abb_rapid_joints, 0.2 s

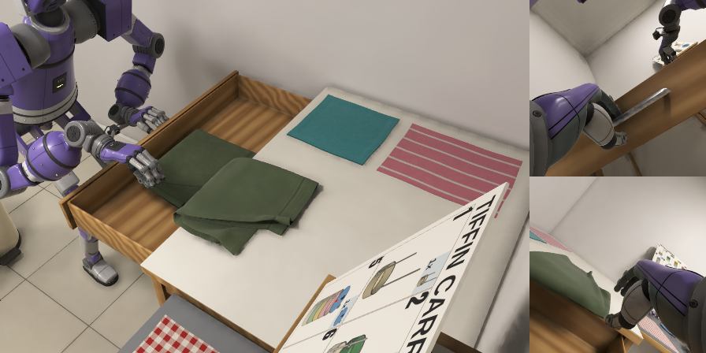R joints 48 28 -23 127 -8 -59 36, 585 -153 893, 67 0 -74, 74 7 67, 46, tips 15 16 124, 21 77 126, 4 77 125, -13 78 122. L joints 16 46 -69 111 -111 -85 120, 298 145 729, 93 0 -38, -38 0 -93, 27, tips 15 -26 124, 21 -68 125, 4 -68 125, -12 -69 121. Torso joints 327. Base. Camera 1352 -728 1744, -43 59 -68, 82 57 -3
T_ROB_R: MoveAbsJ [47.5,28.3,-22.6,127.3,-8.3,-58.5,35.6], vmax, fine, tool0;
T_ROB_R: g_MoveTo 46.0;
T_ROB_R: Set_thumb [14.8,16.3,124.3];
T_ROB_R: Set_index [21.2,77.2,125.7];
T_ROB_R: Set_middle [3.6,77.3,125.4];
T_ROB_R: Set_ring [-12.9,78.3,121.8];
T_ROB_L: MoveAbsJ [16.2,45.9,-69.4,111.4,-111.5,-85.3,119.5], vmax, fine, tool0;
T_ROB_L: g_MoveTo 27.2;
T_ROB_L: Set_thumb [14.9,-26.0,124.0];
T_ROB_L: Set_index [21.3,-68.3,124.8];
T_ROB_L: Set_middle [4.1,-68.0,124.7];
T_ROB_L: Set_ring [-12.3,-68.5,121.3];
Set_torso [326.7];
Set_base [0.0,0.0,0.0];

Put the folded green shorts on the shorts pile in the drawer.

T_ROB_R: g_MoveTo 46.3;
T_ROB_R: Set_thumb [15.0,16.8,124.3];
T_ROB_R: Set_index [21.2,77.3,125.7];
T_ROB_R: Set_middle [3.6,77.4,125.4];
T_ROB_R: Set_ring [-12.9,78.5,121.8];
T_ROB_L: g_MoveTo 33.0;
T_ROB_L: Set_thumb [14.8,-21.7,124.0];
T_ROB_L: Set_index [21.3,-71.8,124.9];
T_ROB_L: Set_middle [4.1,-72.4,124.8];
T_ROB_L: Set_ring [-12.3,-72.8,121.3];
Set_base [0.1,0.0,0.0];
